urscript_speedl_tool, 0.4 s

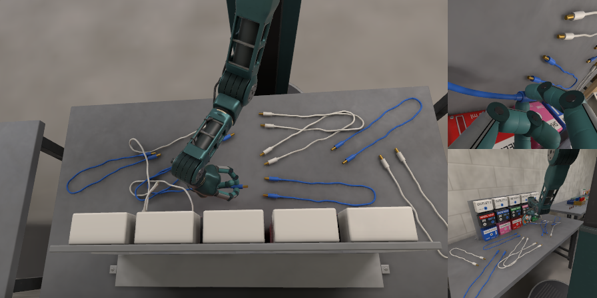R -80 960 209, 63 77 0, 77 -63 0, 21, tips 0 29 107, 11 6 152, -12 7 152. Base. Camera 1799, -11 94 32, 99 11 0

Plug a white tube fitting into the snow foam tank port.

speedl(in_tool([0.111, 0.007, -0.010, 0.03, 0.21, -0.28]), a=5)
rq_move(224)
set_thumb([0.000, 0.000, 0.000])
set_index([0.000, 0.000, 0.000])
set_middle([0.000, 0.000, 0.000])
set_base([0.000, 0.000, 0.000])
